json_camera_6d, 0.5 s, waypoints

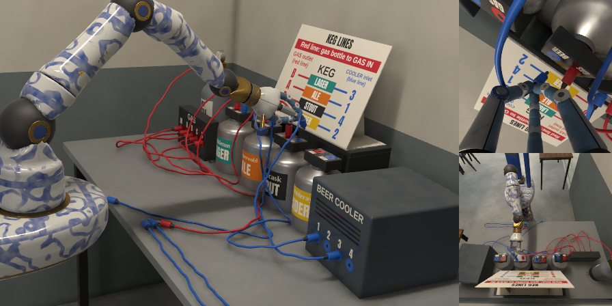R 187 -103 1651, 81 31 50, -45 -23 86, 1, tips 0 -12 146, 2 2 146, -10 4 148. Base. Camera 1478, 6 -94 -33
{"arm": {"position": [0.187, -0.103, 1.651], "rotation": [-0.383, 0.922, 0.051, -0.450, -0.234, 0.862], "gripper": 0.001, "thumb": [0.000, -0.012, 0.146], "index": [0.002, 0.002, 0.146], "middle": [-0.010, 0.004, 0.148]}, "base": [0.000, 0.000, 0.000]}

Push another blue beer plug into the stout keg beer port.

{"arm": {"position": [0.185, -0.101, 1.650], "rotation": [-0.393, 0.920, 0.001, -0.454, -0.194, 0.870], "gripper": 0.000, "thumb": [0.000, -0.008, 0.145], "index": [-0.002, -0.001, 0.144], "middle": [-0.002, 0.001, 0.144]}, "base": [0.000, 0.000, 0.000]}
